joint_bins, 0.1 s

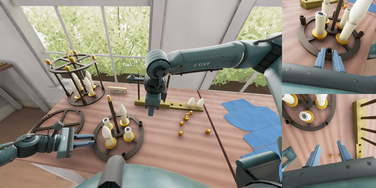R joints 106 39 -100 121 -87 84 12, 388 -120 183, 13 -3 -99, 93 -34 13, 46. L joints 67 70 -106 109 -27 28 -102, 383 163 33, 16 -85 -50, -98 -18 0, 20. Torso joints 377. Base. Camera 112 -18 514, 74 -16 -66, -21 -98 0

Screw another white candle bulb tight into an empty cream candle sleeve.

128 141 126 125 127 128 106 108 128 128 128 128 128 128 128 36 127 128 128 128
